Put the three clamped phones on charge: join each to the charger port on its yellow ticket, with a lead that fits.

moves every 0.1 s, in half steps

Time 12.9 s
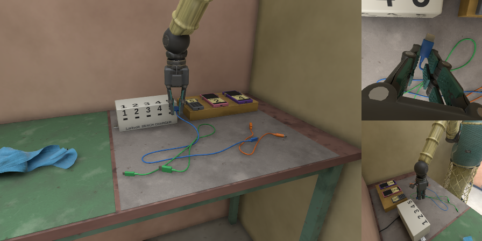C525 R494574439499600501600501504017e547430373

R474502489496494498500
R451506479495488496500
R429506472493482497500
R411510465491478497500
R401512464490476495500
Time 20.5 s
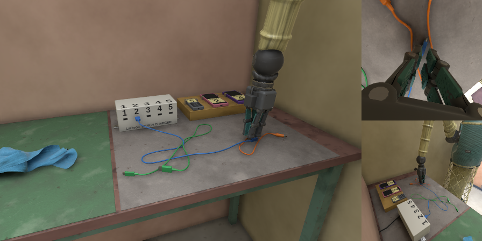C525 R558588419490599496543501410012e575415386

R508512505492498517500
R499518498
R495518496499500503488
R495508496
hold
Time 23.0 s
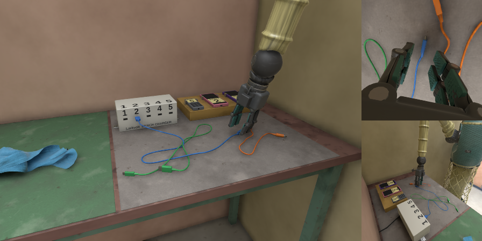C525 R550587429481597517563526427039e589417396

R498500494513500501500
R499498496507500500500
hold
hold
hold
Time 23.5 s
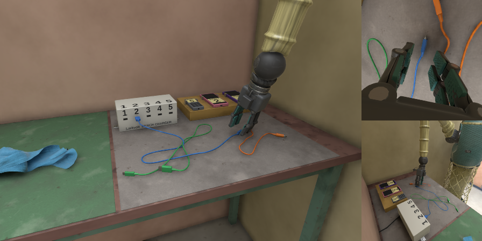C525 R551587428480595524563531429039e591417397

hold
R499504498500498500474
R500508500500494500500
R502510503498492501500
R502510503498492501500
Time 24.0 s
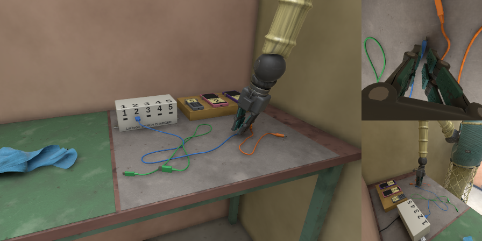C525 R551589429479595522566531431013e593418399

R501512502500492500500
R500512500500492500500
R500514500
R500514500500498500500
R498508504
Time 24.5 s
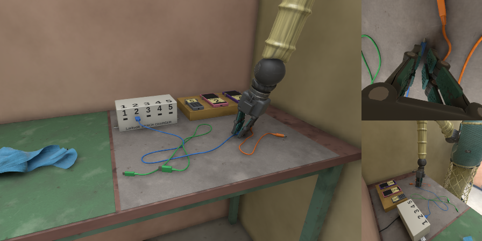C525 R551592429478595521569531435013e595422402

R494506506
R493506507
R494508506
R496510505
R498510504
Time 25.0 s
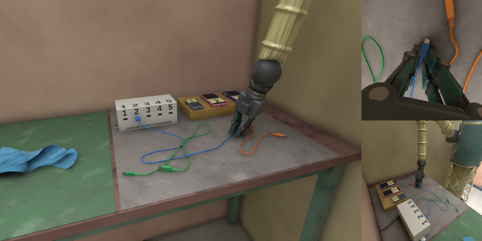C525 R549593431477595522569531435014e593423403

R500508500495500496500
R500506500492500491500
R498508501486502485500
R497510502481502481500
R498510504478500481500
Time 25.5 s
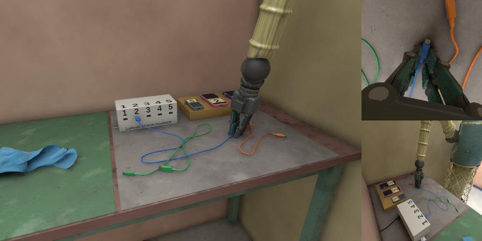C525 R548594432489599509572514432013e577422394

R498508504476498485500
R501508504477500494500
R501506504481500500496
R501506504488498503500
R499506503495498503495
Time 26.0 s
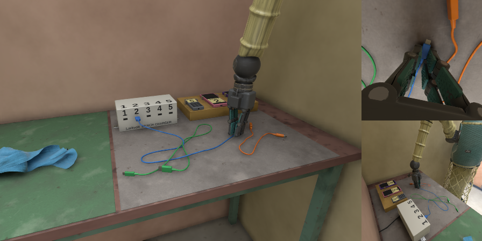C525 R548594432493599492572499431012e569426391

R501506502498500501504
R501506502498500501500
hold
hold
hold
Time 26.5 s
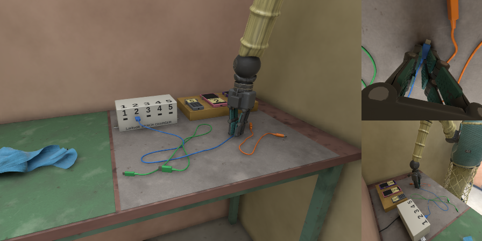C525 R548594432493599492572499431012e570426392

hold
R499494503498498501490
R498480504498496501500
R492452505500490500500
R479428509503482498500
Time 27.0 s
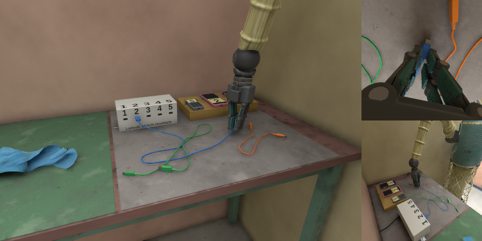C525 R547587434493599491576500435011e571422390

R457426518505468497500
R434436531505456497500
R423460543507448496500
R419482548508444497500
R423496543509446499500
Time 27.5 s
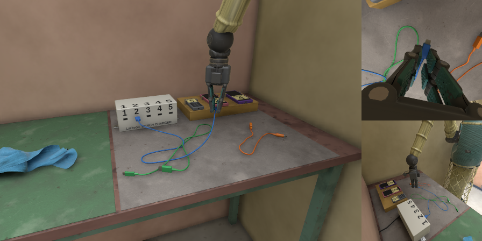C525 R528575444499600495597499476011e563420381

R432500535507452500500
R448500527507462500500
R463502520506472501500
R477502512503484501500
R492502505501494502500
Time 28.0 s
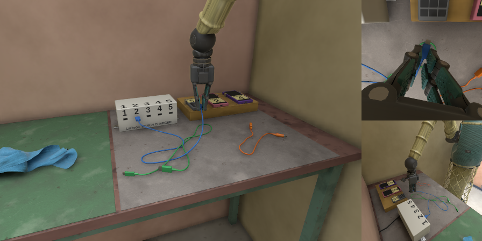C525 R517575450501600499600499504011e559426383

R497500499501498502500
hold
R500500500
hold
R503500501
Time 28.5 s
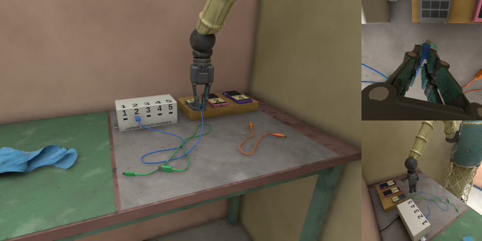C525 R517575450500600500600500504011e559426383

R511500502500498500500
R525500505497494499500
R547502510494488499500
R570504516493482497500
R589506523491478497500
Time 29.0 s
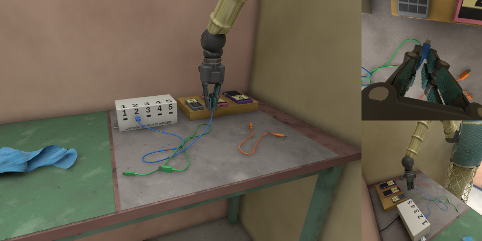C525 R529576453502600496599499515011e567425389

R595508529490476495500
R585514531492478495500
R567520533492482495500
R532522534496490498500
R502520532
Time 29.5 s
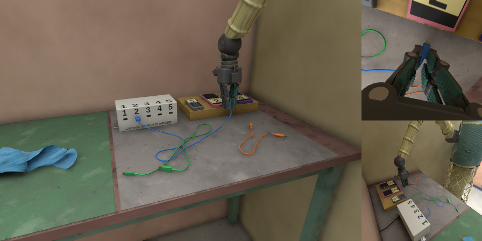C525 R546581462505599489595498531011e580429401

R491512520
R494502509502500499500
hold
hold
hold
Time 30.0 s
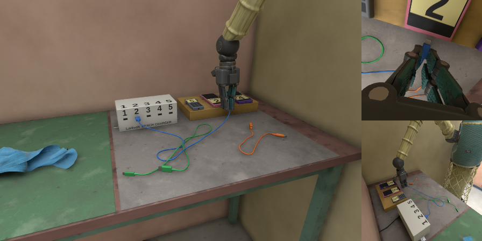C525 R546582465506599490595497530011e579432402

hold
hold
hold
R498498497
hold
hold
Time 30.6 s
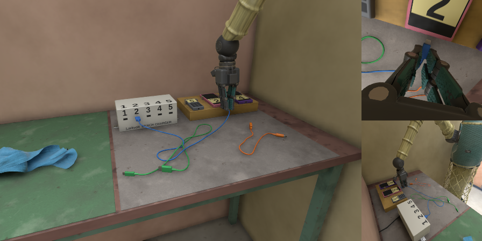C525 R545582464506599490595497530011e579432402

hold
R497498499
R494496502
R492496503
R495498503
R498500504
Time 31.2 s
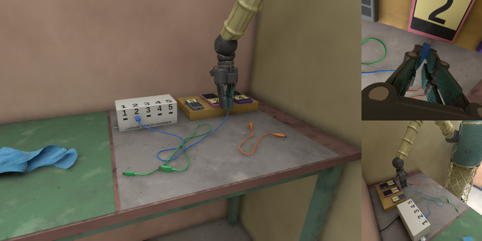C525 R544581465506599490595497530011e578432402

R499502506
R497502507
R495500510
R495500510
R494500513
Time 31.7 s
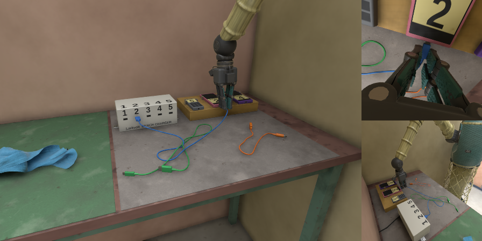C525 R544582466506599489595497530011e578434403

R492500517
R491500520
R491500523
R490500525
R499504503500500500500
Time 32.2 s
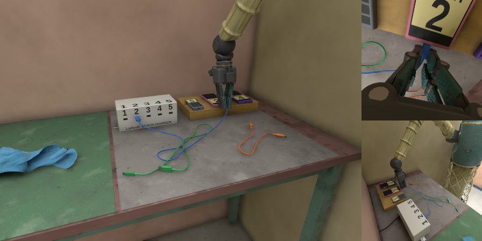C525 R543582467507599487595497530011e578436404

R497502502504500502500
hold
R497502502502498499500
hold
hold
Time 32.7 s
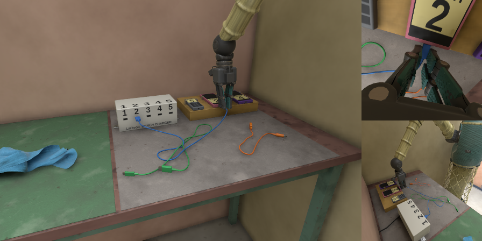C525 R543582467506599489595497530011e578435403

R496500501503498501500
R497500499
hold
hold
R496498498500500500510
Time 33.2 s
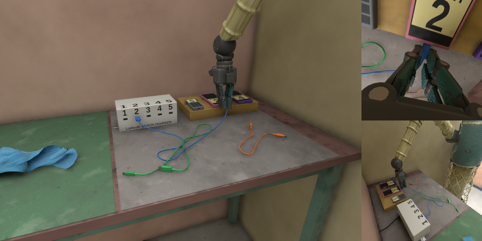C525 R543582467506599490595497531011e578434402

R496498498500500500509
hold
hold
R502494496
R504484495
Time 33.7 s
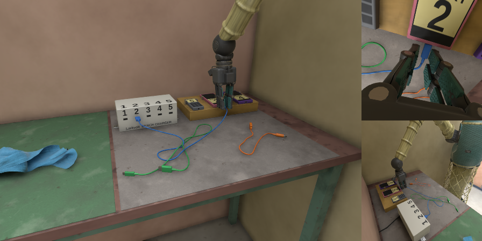C525 R543581467506599490595497531020e578434402

R508472483502504499500
R515464461503508498500
R527468439506516491520
R540480429509530485500
R544494431511538481500
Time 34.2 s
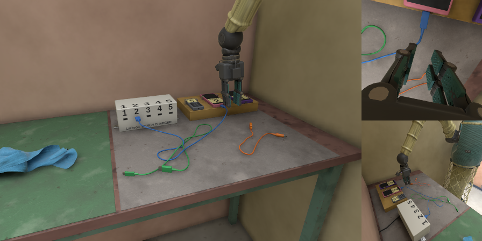C525 R549574455511599494598490517040e573422391

R545504440509542477500
R543518453508542476500
R539536461505538478500
R529546471504528483500
R517544482501518490500
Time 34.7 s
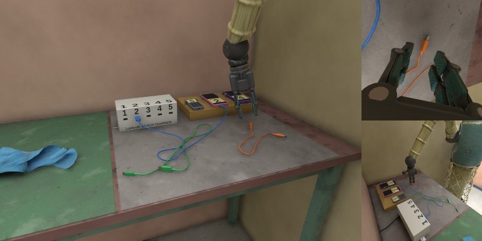C525 R560581443527596494594472481040e555426378

R509532492501508494500
R504516495501504497500
R502506496
hold
hold
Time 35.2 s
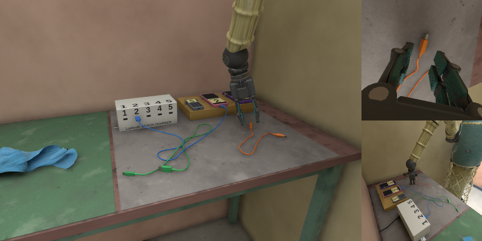C525 R561585442530595493592469477040e552430379

hold
hold
R500500500
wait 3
R500504500500498500477
R500508500500496500500
R497510499
